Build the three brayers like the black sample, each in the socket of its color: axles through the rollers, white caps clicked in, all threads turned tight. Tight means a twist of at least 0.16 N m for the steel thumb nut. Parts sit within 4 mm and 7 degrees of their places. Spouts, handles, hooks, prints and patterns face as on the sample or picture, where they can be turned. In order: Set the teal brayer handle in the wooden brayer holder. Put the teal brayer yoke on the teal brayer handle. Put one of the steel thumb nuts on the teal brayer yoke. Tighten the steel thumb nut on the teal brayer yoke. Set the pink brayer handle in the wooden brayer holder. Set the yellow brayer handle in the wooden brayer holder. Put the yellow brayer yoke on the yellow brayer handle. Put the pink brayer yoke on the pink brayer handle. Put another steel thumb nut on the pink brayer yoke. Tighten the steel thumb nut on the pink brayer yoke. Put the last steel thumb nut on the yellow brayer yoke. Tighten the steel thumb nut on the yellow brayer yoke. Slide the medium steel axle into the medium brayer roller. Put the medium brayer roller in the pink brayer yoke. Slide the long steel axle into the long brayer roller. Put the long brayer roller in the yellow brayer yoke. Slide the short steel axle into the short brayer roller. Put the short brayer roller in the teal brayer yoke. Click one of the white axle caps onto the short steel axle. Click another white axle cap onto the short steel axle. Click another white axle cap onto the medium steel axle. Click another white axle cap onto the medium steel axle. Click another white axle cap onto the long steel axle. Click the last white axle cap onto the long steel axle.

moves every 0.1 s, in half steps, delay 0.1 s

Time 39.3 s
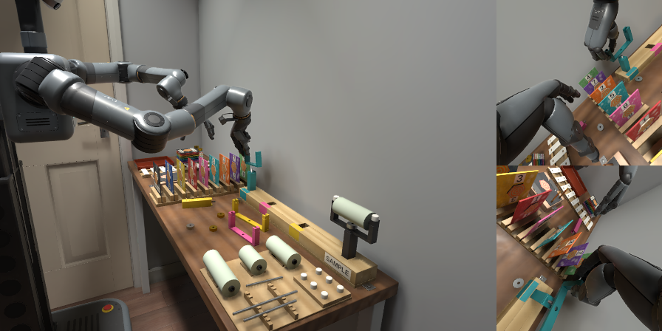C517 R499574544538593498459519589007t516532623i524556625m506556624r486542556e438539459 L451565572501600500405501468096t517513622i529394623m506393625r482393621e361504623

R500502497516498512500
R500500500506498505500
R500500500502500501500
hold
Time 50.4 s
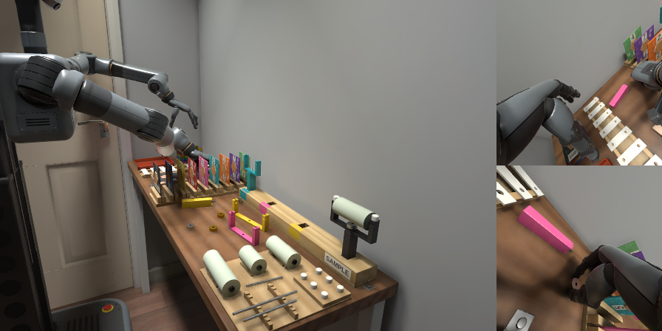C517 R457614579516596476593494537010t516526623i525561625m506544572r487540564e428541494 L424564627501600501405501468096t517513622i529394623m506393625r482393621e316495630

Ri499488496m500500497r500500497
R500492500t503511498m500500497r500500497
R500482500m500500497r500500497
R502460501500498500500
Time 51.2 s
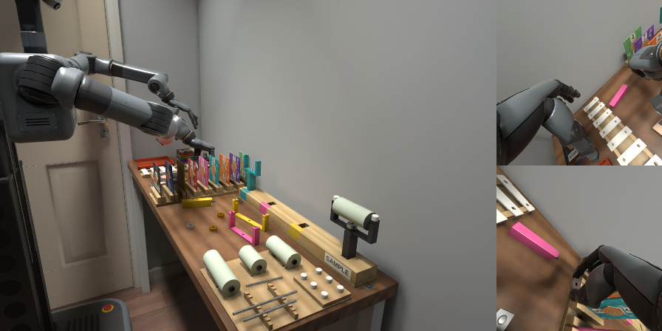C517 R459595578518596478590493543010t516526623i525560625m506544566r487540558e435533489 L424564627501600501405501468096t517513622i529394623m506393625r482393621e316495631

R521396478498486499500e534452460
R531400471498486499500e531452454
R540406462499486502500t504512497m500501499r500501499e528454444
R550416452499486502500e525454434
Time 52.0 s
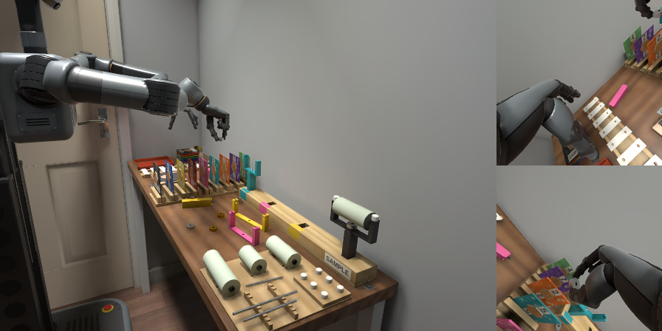C517 R479562560522596481579494561011t517526623i525561625m506545563r487542557e445516462 L424564627501600501405501468096t517513622i529394623m506393625r482393621e316495631

R577496425500486500500e498482422
R577516425500486500500
R575530428500486500500
R568548433500488500500
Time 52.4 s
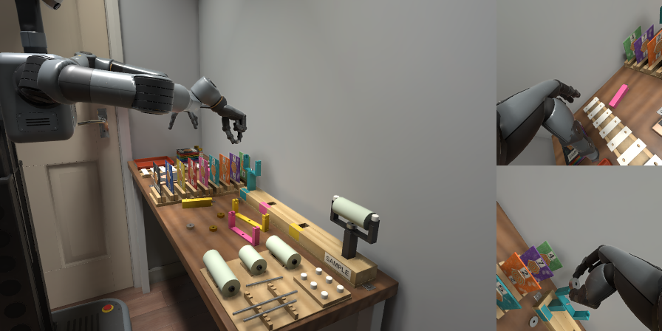C517 R496564544523596483572494569011t517526623i525561625m506545563r487542557e444514447 L424564627501600501405501468096t517513622i529394623m506393625r482393621e316495630

R560560442500488500500
R543566457500488500500
R528562471501490498500
R514544488
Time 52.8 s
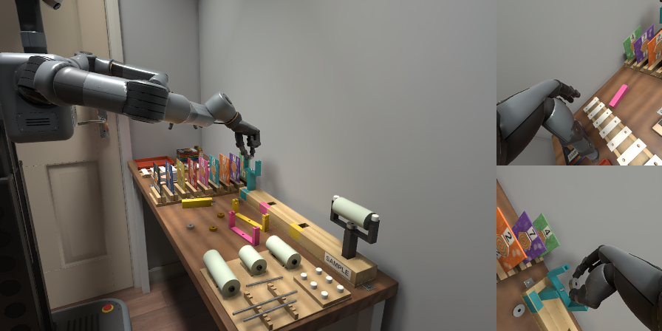C517 R506577535525596486566494575011t517526623i525561625m506545563r487542557e442519441 L424564627501600501405501468096t517513622i529394623m506393625r482393621e316495630

R505524496
R499508502500500500500
hold
hold
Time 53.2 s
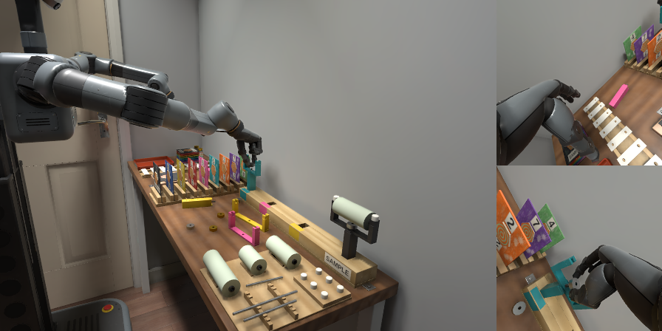C517 R506581534525596486566494575011t517526623i525561625m506545563r487542557e442520441 L424564627501600501405501468096t517513622i529394623m506393625r482393621e316495630

hold
R500500500
R502504501e500496500 L500500500
R500506503e502496504
R499508502
R500510500
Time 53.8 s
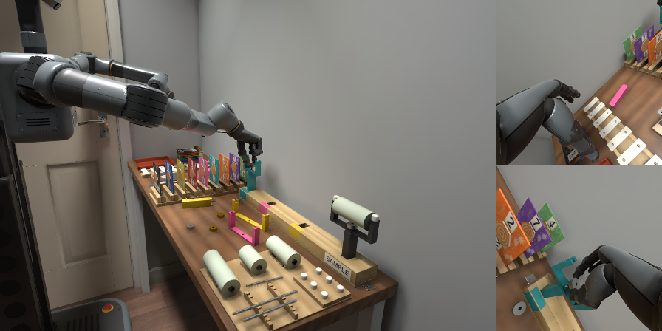C517 R506582535525596486566494575011t517526623i525561625m506545563r487542557e442520442 L424564627501600501405501468096t517513622i529394623m506393625r482393621e316495631

R500510500
R500508500
R498508499
R498506499
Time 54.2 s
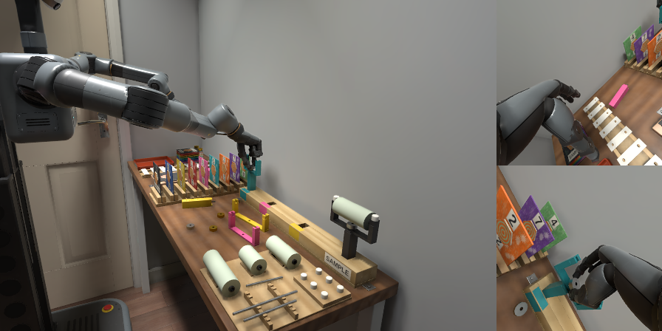C517 R506584534525596486566494575011t517526623i525561625m506545563r487542557e442521442 L424564627501600501405501468096t517513622i529394623m506393625r482393621e316495630

hold
R500504500
hold
R500500500
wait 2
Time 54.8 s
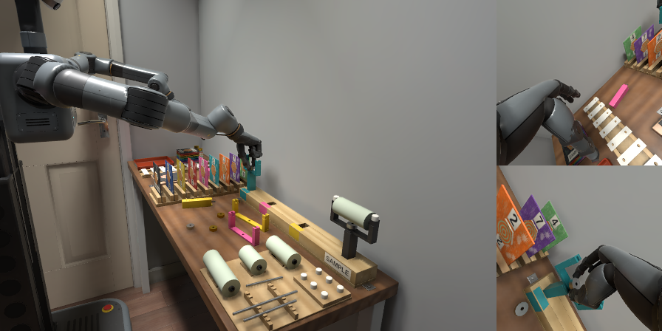C517 R506584534525596486566494575011t517526623i525561625m506545563r487542557e442521442 L424564627501600501405501468096t517513622i529394623m506393625r482393621e316495631

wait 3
R503502500500514500500
R503502500500530500500
R502502501500538500500
R502502501500538500500
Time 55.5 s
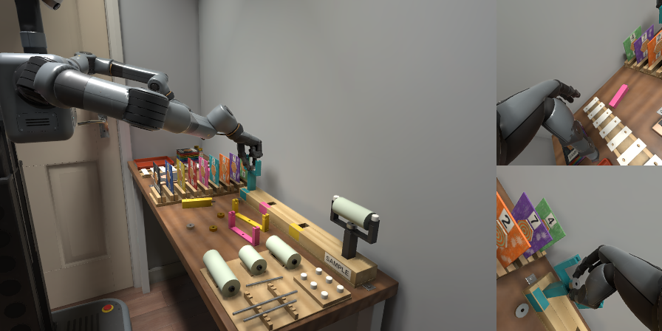C517 R506584534523596483576494565011t517526623i525561625m506545563r487542557e442523445 L424564627501600501405501468096t517513622i529394623m506393625r482393621e316495631

R500502500500538500500
R500502500500538500500
R503502500498538499500
R502500501497538500500
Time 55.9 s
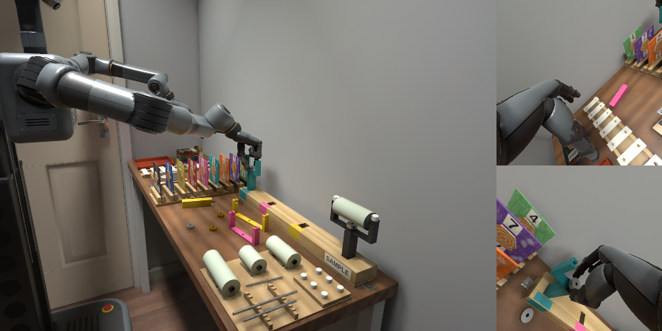C517 R506584534517596477591493541011t517526623i525561625m506545563r487542557e442526452 L424564627501600501405501468096t517513622i529394623m506393625r482393621e316495631

R500500500499538502500e503502540
R500502500500538500500
R501502498498536499500
R500500500500534500500
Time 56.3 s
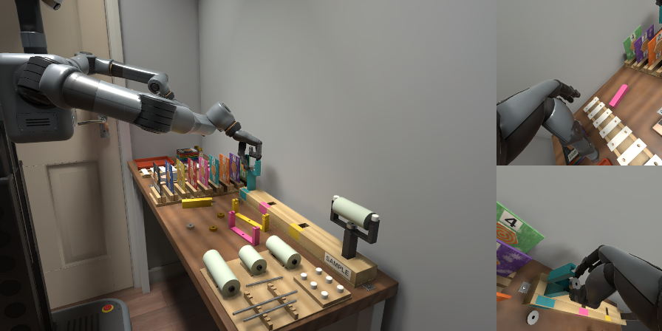C517 R506584534510596473599494514011t517526623i525561625m506545563r487542557e443527460 L424564627501600501405501468096t517513622i529394623m506393625r482393621e316495630

R500500500500522500500
hold
hold
hold
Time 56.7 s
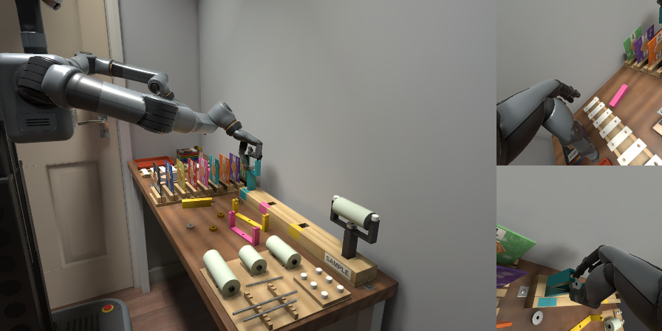C517 R506584534507596472600494501011t517526623i525561625m506545563r487542557e442528464 L424564627501600501405501468096t517513622i529394623m506393625r482393621e316495630

Rt501506499i499494498r500501500
R500502500t499500500i500499500r500500499
Rt500499500i500501500r500499500
Rt500498500i500502500r500499500
Rt501498500i500502500
Rt501497500i500503500
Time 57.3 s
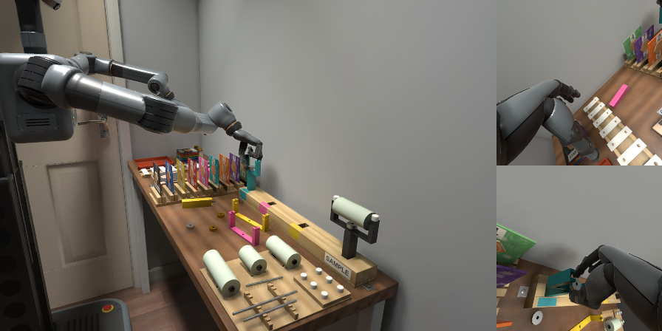C517 R506584534507596472600494502014t516523623i525563625m506545563r487541557e442528464 L424564627501600501405501468096t517513622i529394623m506393625r482393621e316495630

Rt501492500i501511500m500499504r500500504
Rt500494500m500500506r500499505
Rt500497500m500500506r500499505
Rm500500506r500499506
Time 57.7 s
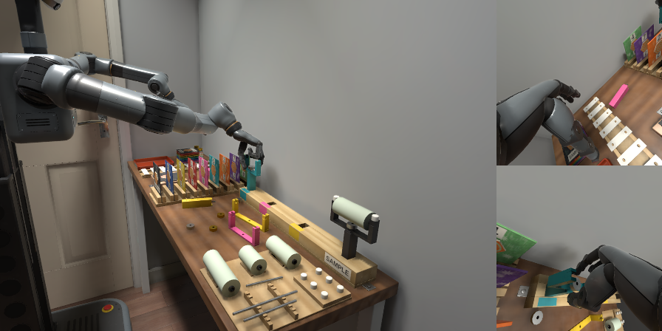C517 R506584534507596472600494502025t517517623i526573625m506544568r487540561e442528464 L424564627501600501405501468096t517513622i529394623m506393625r482393621e316495630

Rt500501500m500500505r500500505
Rm500499505r500500504
hold
hold
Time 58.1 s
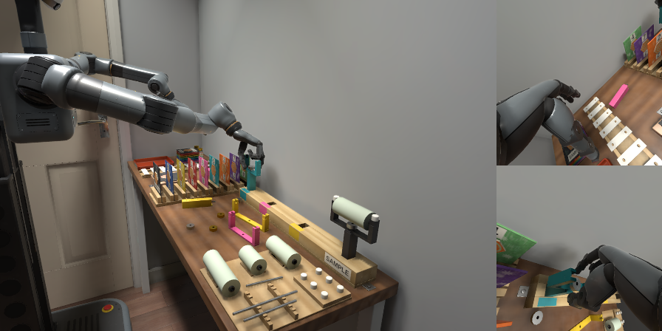C517 R506584534507596472600494502024t517518623i526574625m506543575r487540566e442528464 L424564627501600501405501468096t517513622i529394623m506393625r482393621e316495630

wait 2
R500500500502502497500
R498502496504506491500
R496506495506510485500
R494506495508514479500
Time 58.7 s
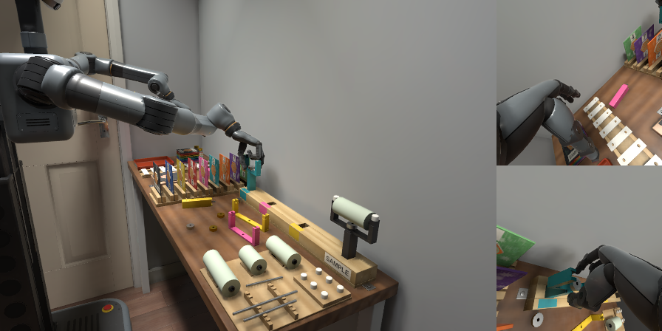C517 R506585534511596474599487497024t517518623i526574625m506543575r487540566e442529462 L424564627501600501405501468096t517513622i529394623m506393625r482393621e316495630

R492508494509514477500
R489510492510514475500
R488508489509514477500e495512489
R487508491507512480500
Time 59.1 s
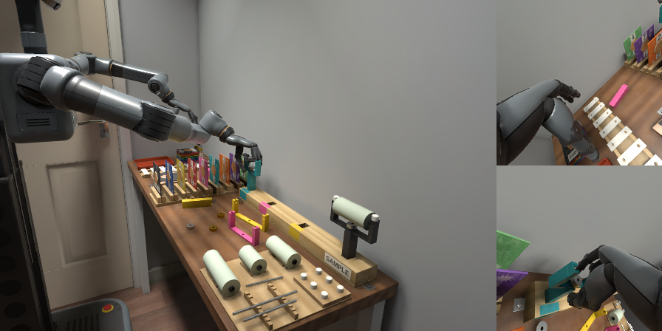C517 R505586532525594479595471485024t517518623i526574625m506543575r487540566e441533460 L424564627501600501405501468096t517513622i529394623m506393625r482393621e316495630

R483504493504508488500
R471502496502504494500
R466500492
R465500487
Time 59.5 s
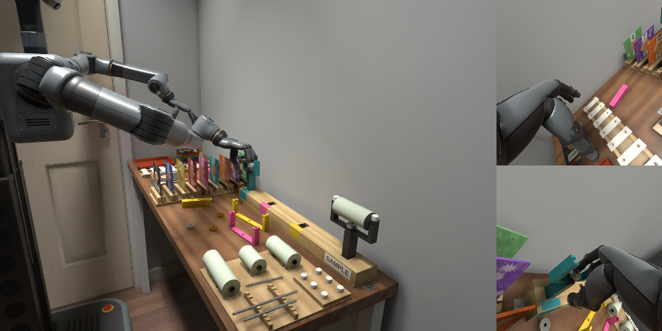C517 R500587531531593480592465481026t517518623i526578626m506543575r487540566e440535458 L425564627501600501405501468096t517513622i529394623m506393625r482393621e316495631

R471500496i500496499
R481500516i500495499
R486498532i500496499
R486498539i500496499e502498531
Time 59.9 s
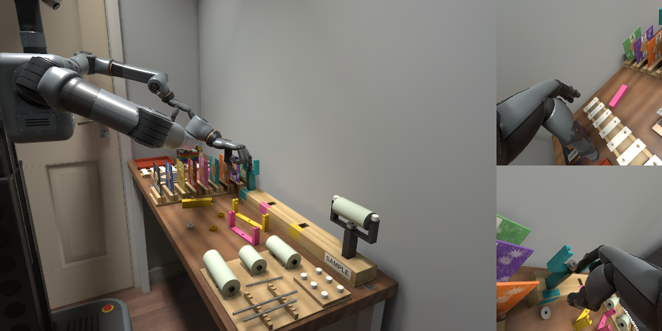C517 R496587530530593479592465480025t517518623i526576625m506543575r487540566e439536458 L425564626501600501405501468096t517513622i529394623m506393625r482393621e316495631

R492500541 L499502504
R512500534i500498500
R529500518499498502500 L498502506
R535500510i500502501 L501500498
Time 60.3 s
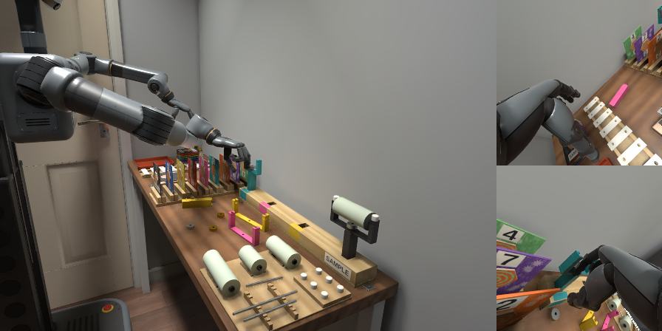C517 R497587538530593480592466481022t517518623i526570624m506543575r487540566e440535464 L424564628501600500405501468096t517513622i529394623m506393625r482393621e315495630

R527500497i500503501
R515500479i500502500 L504498495
R511498468i500502500
R513500465
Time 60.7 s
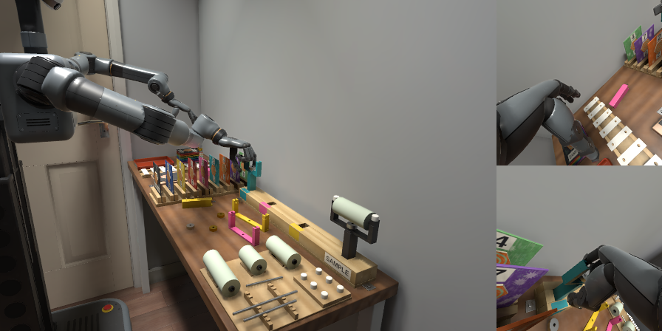C517 R501587536530593480592466482024t517518623i526574625m506543575r487540566e440535463 L424564627501600500405501468096t517513622i529394623m506393625r482393621e315495631

R506500465
R485500477
R471498486e500498483 L500498497
R465500490e500498483
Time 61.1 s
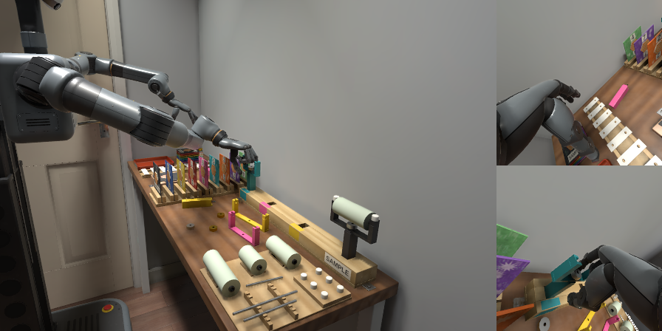C517 R500587530530593480592466481026t517518623i526578625m506543575r487540566e440535457 L425564626500600501405501468096t517513622i529394623m506393625r482393621e316495631

R472500502i499495500 L498500503
R483500517 L496500502
R488500531
R485500538i500497500
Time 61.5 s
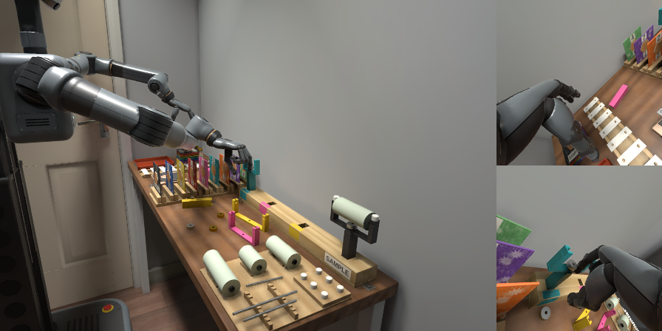C517 R496587530530593479592466480025t517518623i526575625m506543575r487540566e440535457 L425564627501600501405501468096t517513622i529394623m506393625r482393621e316495631

R492500539 L499502504
R514502528
R530500517i500501500
R532498511i500502500
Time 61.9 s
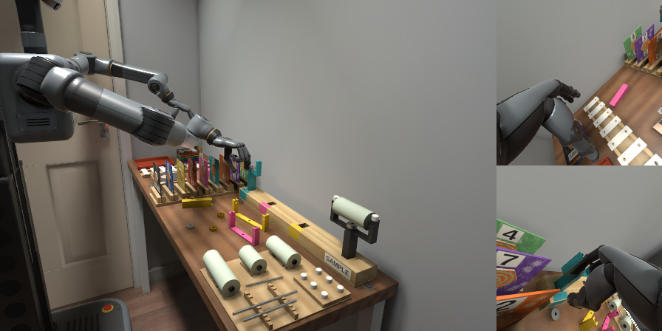C517 R497587538530593479592466481023t517518623i526572625m506543575r487540566e440536464 L424565628501600500405501468096t517513622i529394623m506393625r482393621e315495630

R524498498 L502498494
R514500481
R512500469e504492474
R515500466e504490471
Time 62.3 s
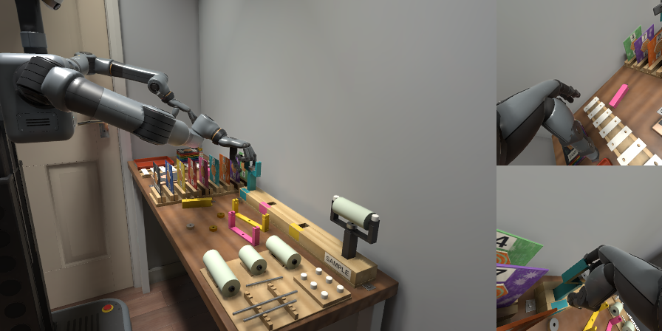C517 R501587536530593480592466482024t517518623i526575625m506543575r487540566e440535463 L424564627501600501405501468096t517513622i529394623m506393625r482393621e315495630

R506500465e503494475
R483500475 L501498496
R469500485
R465500490i500496499
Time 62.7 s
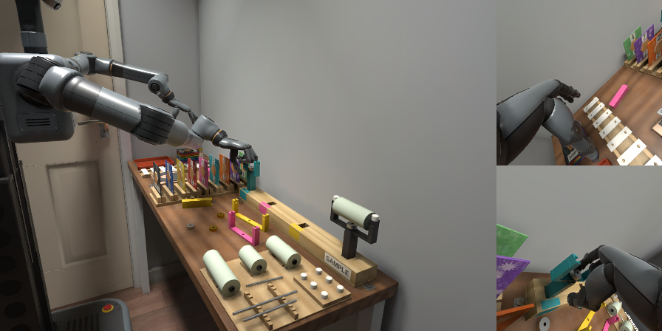C517 R500587530530593480592466481026t517518623i526578625m506543575r487540566e440534457 L425564626500600501405501468096t517513622i529394623m506393625r482393621e316495631

R472498502 L496500502
R483500517i500496499
R488500531
R485500538 L500500503
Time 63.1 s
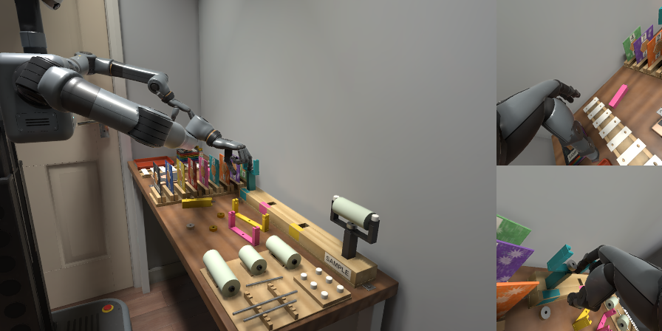C517 R496587530530593479592466480024t517518623i526574625m506543575r487540566e439536458 L425564626501600501405501468096t517513622i529394623m506393625r482393621e316495631

R493500540i500498500
R513500529 L498502506
R528500516i500501501 L498502503
R532498511i500502500e503488520 L501498496
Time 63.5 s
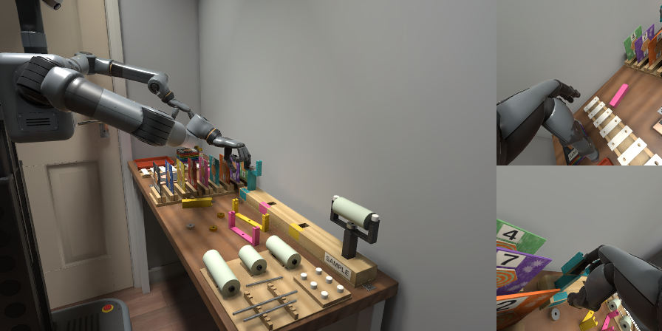C517 R497587538530593479592466481023t517518623i526571624m506543575r487540566e439536464 L424565628501600500405501468096t517513622i529394623m506393625r482393621e315495630

R526498499
R516500482i500502500
R512500469 L503502500
R513500465
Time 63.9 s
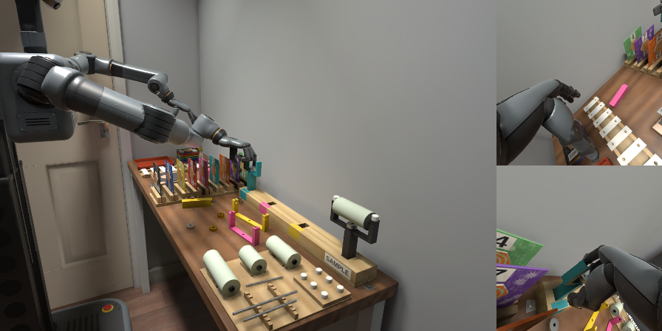C517 R501587536530593480592466482024t517518623i526575625m506543575r487540566e440534463 L424564627501600500405501468096t517513622i529394623m506393625r482393621e316495631

R506502465
R485500477
R472498484i500498500
R465498490i500496500
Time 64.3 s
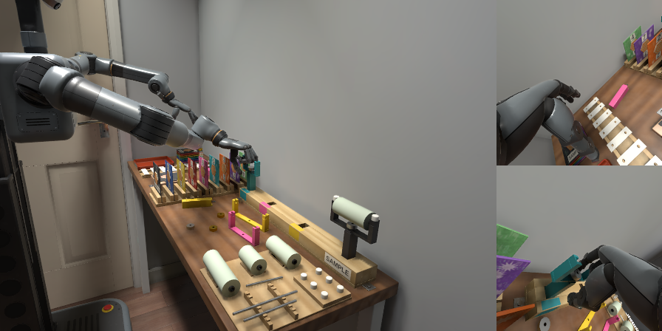C517 R500587530530593480592466481026t517518623i526578625m506543575r487540566e440535457 L425564626501600501405501468096t517513622i529394623m506393625r482393621e316495631

R470498500i499494500 L498500503
R483500517i500497500
R488500531e503498527
R486500537 L499500502
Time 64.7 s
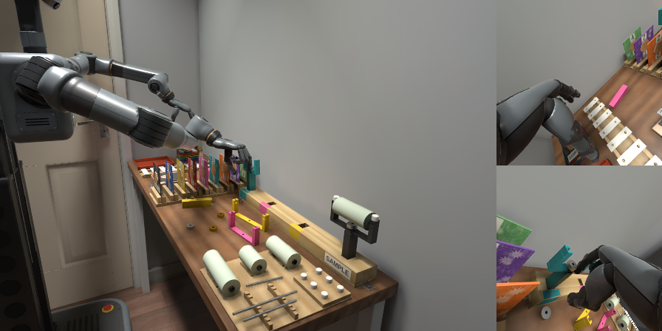C517 R495587531530593480592466481024t517518623i526573625m506543575r487540566e439535458 L425564626501600501405501468096t517513622i529394623m506393625r482393621e316495631

R494500535
R514500525 L499502504
R529500514i500502500
R534500508
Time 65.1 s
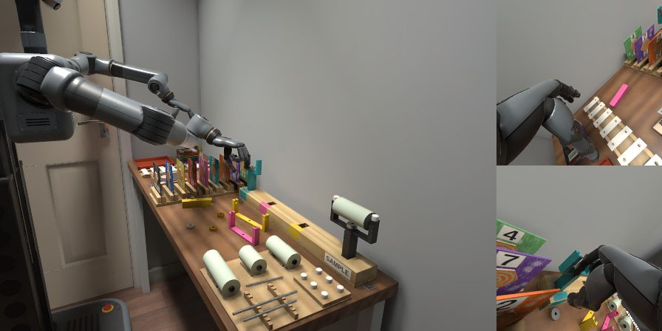C517 R497587538530593480592466481022t517518623i526569624m506543575r487540566e440535464 L424564628501600500405501468096t517513622i529394623m506393625r482393621e315495630

R528500498i500506500 L502498497
R515500483i500502500
R512500469 L501500498
R517500463
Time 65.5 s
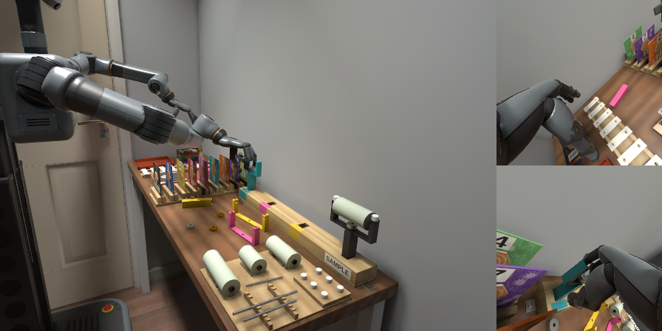C517 R501587536530593480592466482025t517518623i526575625m506543575r487540566e440535463 L424564627501600500405501468096t517513622i529394623m506393625r482393621e316495631

R518500466
Ri500498500
hold
R499500504 L498500503
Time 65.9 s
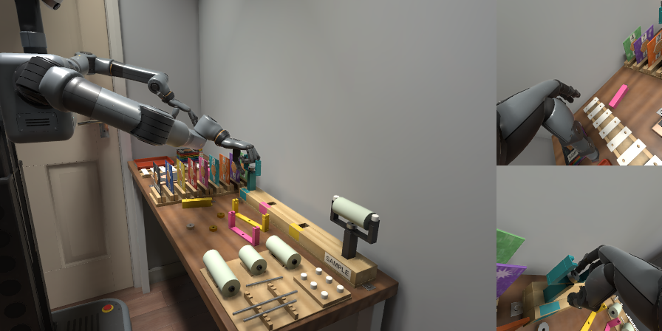C517 R504587531530593480592466481024t517518623i526574625m506543575r487540566e440535459 L425564626501600501405501468096t517513622i529394623m506393625r482393621e316495631

hold
R492500501e503494500
R473498500
R464498496
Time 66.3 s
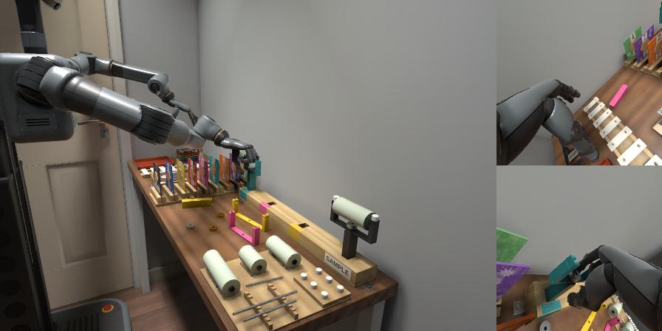C517 R501587531530593480592466481024t517518623i526575625m506543575r487540566e440534459 L425564627501600501405501468096t517513622i529394623m506393625r482393621e316495631

R465500490
R472500497
R480500517500500500500i499494499
R484500533i499493499
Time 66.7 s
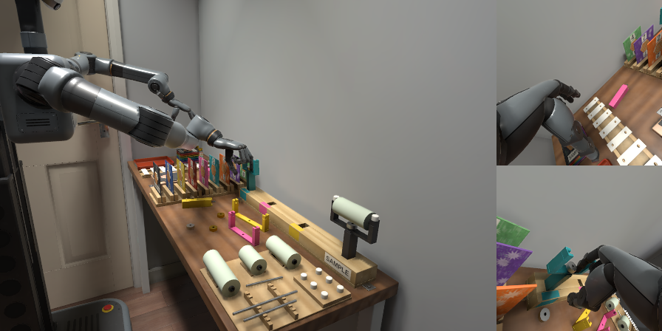C517 R496587530530593479592466480026t517518623i526579625m506543575r487540566e440535457 L425564626501600501405501468096t517513622i529394623m506393625r482393621e316495630

R482500541
R489500546i499491499 L498502506
R507498542
R520498544i499491499 L499504509
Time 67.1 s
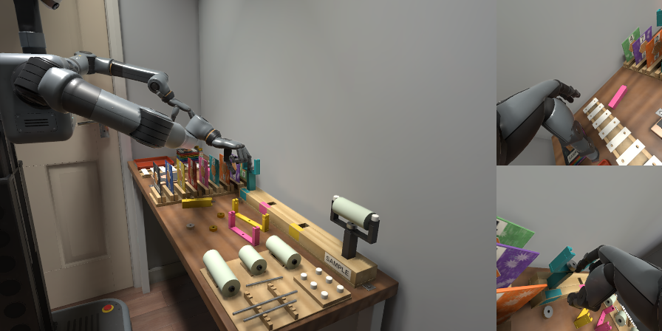C517 R496587532530593478591465477025t517518623i526576625m506543575r487540566e439536462 L425563625501600501405501469096t517513622i529394623m506393625r482393621e316495630

R525500550e503488530 L499506512
R520500544502488501500i499492498
R508500523i499488498
R503498485i499488498
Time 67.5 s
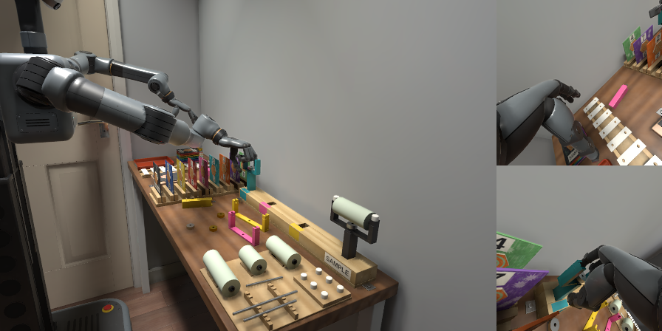C517 R501587539530593479592466481022t517518623i526570624m506543575r487540566e440535466 L424565628500600500405500468096t517513622i529394623m506393625r482393621e315495630

R512496459i500502501 L498496493
R509498457501500498500i500506501 L506494485
R493502465500504500500i501508501 L511498488
R478502469i500505500
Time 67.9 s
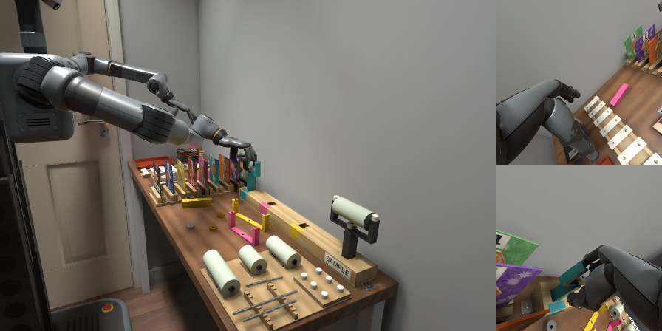C517 R501587533531593480592466482026t517518623i526578625m506543575r487540566e440535460 L424564627500600501405500468096t517513622i529394623m506393625r482393621e315495630

R465498477i500497500 L500498497
R466496492i499493500
R477496518i499493500e501498516 L493498502
R487500538i500497500 L495500506
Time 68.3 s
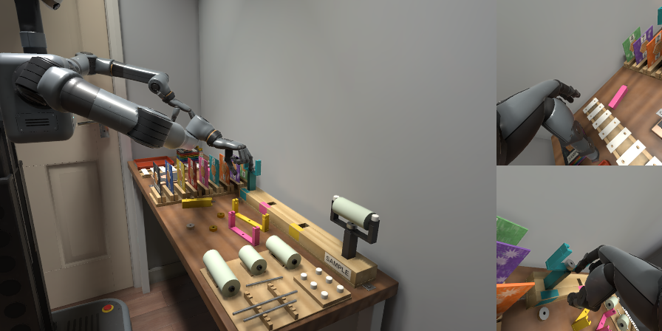C517 R495586530530593480592466480025t517518623i526575625m506543575r487540566e440535457 L425564626501600501405501468096t517513622i529394623m506393625r482393621e316495631

R489502539i500499500 L498504506
R493504537500496500500
R515504523 L499502504
R529500514
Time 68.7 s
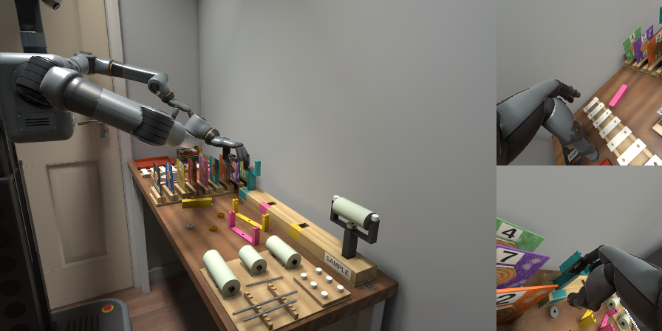C517 R495587537531593479592465481024t517518623i526573625m506543575r487540566e439536464 L424564627501600501405501468096t517513622i529394623m506393625r482393621e315495630

R530500510 L500498497
R524500498 L501498496
R516500482
R513498472
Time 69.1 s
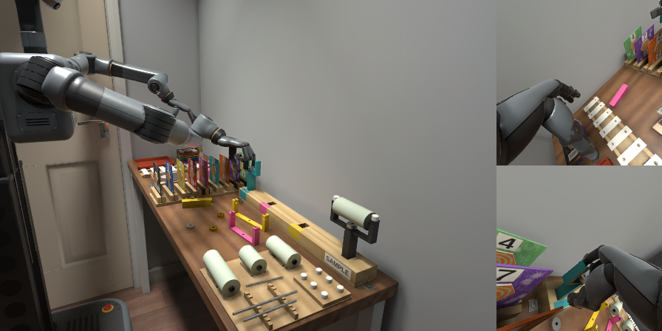C517 R500587537531593479592465481024t517518623i526574625m506543575r487540566e440535465 L424564627501600501405501468096t517513622i529394623m506393625r482393621e315495630

R514500468
R506500468 L502498497
R486500475e502496477 L501498496
R470500483e501498481
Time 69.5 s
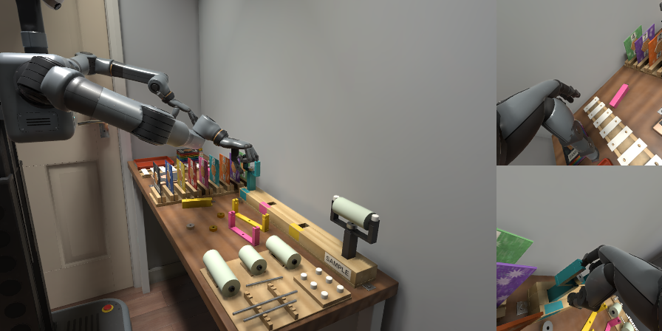C517 R501587532531593480592465481026t517518623i526578626m506543575r487540566e440535459 L425564627500600501405501468096t517513622i529394623m506393625r482393621e316495631

R466500485i499495499e500500480
R467498501i499492499
R480498517i499493499 L496500502
R484500533i499494499
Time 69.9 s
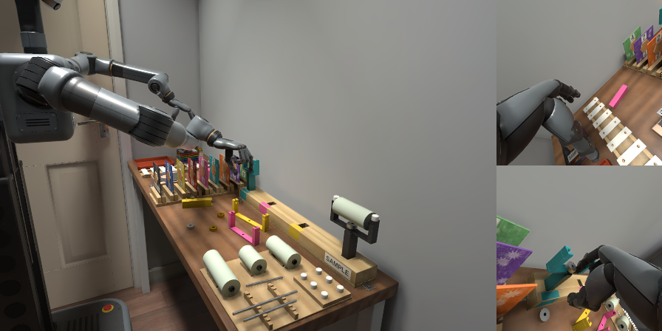C517 R496587530531593479592465480025t517518623i526575625m506543575r487540566e440535457 L425564626501600501405501468096t517513622i529394623m506393625r482393621e316495631

R482500541i499495499
R489500542i499494499 L499502504
R508498540 L497502508
R523498544i499494499 L497504510
